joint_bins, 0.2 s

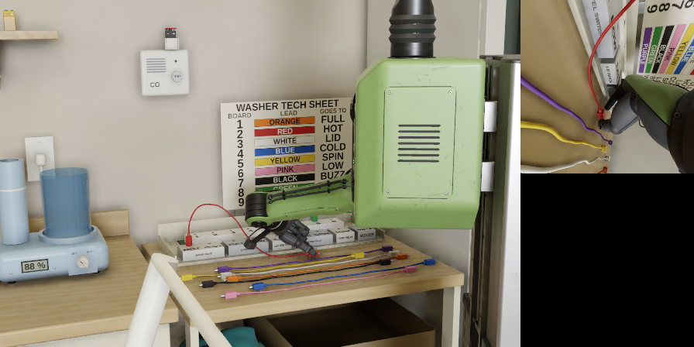R joints -4 54 73 -98 47, 233 -671 19, -75 -19 -63, 25 -97 0, 12, tips 16 27 124, 15 66 125, 6 43 74, -10 40 66. Torso joints 743. Base. Camera 137 1045 542, 13 -97 -19, -99 -13 -1

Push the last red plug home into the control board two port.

128 127 127 131 129 32 128 128 128 128 128 128 128 128 128 128 128 128 128 128 128 128
